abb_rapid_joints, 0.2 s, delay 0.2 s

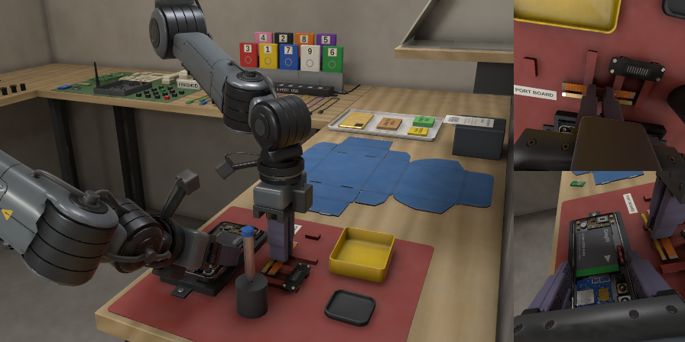R joints -6 16 -20 73 -63 -10 158, 272 -33 30, 0 83 -56, 100 0 0, 76. L joints 1 -3 -33 77 8 -79 26, 369 28 23, 0 -1 -100, 0 -100 1, 11. Torso joints 707. Base. Camera 641 -583 426, -42 83 -37, 89 45 -2
T_ROB_R: MoveAbsJ [-5.5,16.4,-20.5,72.7,-62.7,-9.8,158.3], vmax, fine, tool0;
T_ROB_R: g_MoveTo 75.7;
T_ROB_L: MoveAbsJ [1.1,-2.7,-33.1,76.8,7.6,-78.8,25.7], vmax, fine, tool0;
T_ROB_L: g_MoveTo 11.2;
Set_torso [706.6];
Set_base [0.0,0.0,0.0];

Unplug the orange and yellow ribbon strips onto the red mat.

T_ROB_R: MoveAbsJ [-5.5,16.3,-20.5,72.5,-62.7,-9.8,158.2], vmax, fine, tool0;
T_ROB_R: g_MoveTo 89.7;
T_ROB_L: g_MoveTo 26.2;
Set_base [-0.1,0.2,0.0];
